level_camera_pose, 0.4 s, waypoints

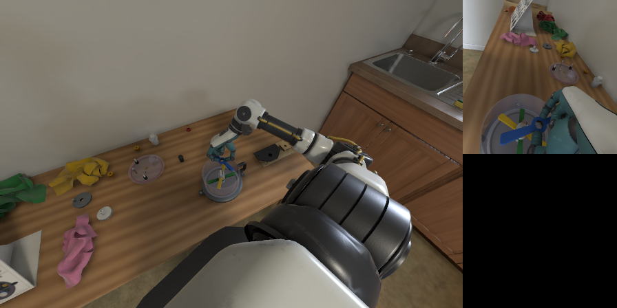R -38 559 387, 2 93 -36, -100 2 -1, 11, tips 18 28 107, 17 64 108, 6 44 68, -10 42 60, -21 41 54. Base. Head -43 53. Camera 690, 0 80 61, 100 0 0
R490640347502593464400502499011t500500500i500500500m500500500r500500500l500500500 B500500500 E500500

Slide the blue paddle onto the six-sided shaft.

R489641340509593465402502482007t499501499i500496499m500500499r500500499l501500500 E501500
